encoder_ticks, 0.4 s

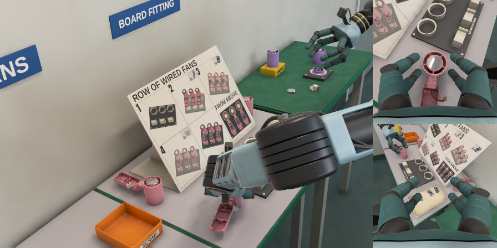R joints -18 30 45 144 -89 88 -129, 368 -262 258, 58 63 -52, 79 -60 16, 57, tips 19 -36 131, 19 36 131, -19 36 131, -19 -36 131. L joints -67 116 30 111 -31 22 -173, 444 193 61, 23 -66 -72, -95 -32 0, 56, tips 19 36 131, 19 -36 131, -19 -36 131, -19 37 131. Torso joints 694. Base. Camera 62 960 752, 47 -72 -50, -86 -51 -8
1843,2385,2562,3686,1036,3047,583,57,19,-36,131,19,36,131,-19,36,131,-19,-36,131,1291,3368,2394,3309,1695,2295,85,56,19,36,131,19,-36,131,-19,-36,131,-19,37,131,694,0,0,2048

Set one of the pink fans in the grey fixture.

1843,2385,2562,3686,1036,3047,583,57,19,-37,131,19,37,131,-19,37,131,-19,-37,131,1283,3376,2382,3325,1697,2236,111,57,19,36,131,19,-37,131,-19,-37,131,-19,37,131,694,0,0,2048
